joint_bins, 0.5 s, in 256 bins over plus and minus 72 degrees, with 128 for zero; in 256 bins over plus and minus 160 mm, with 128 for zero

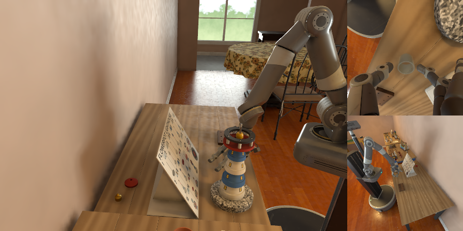R joints -19 20 19 137 -46 29 5, 388 188 49, 15 -9 -99, 51 86 0, 61, tips 0 -43 176, 30 124 157, 0 41 178, -30 122 160. Torso joints 645. Base. Camera 72 1185 759, 50 -75 -43, -83 -56 1

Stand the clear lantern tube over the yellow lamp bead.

128 128 128 128 128 128 128 78 128 135 128 128 128 128 128 122 128 128 128 128 128 128 128 128
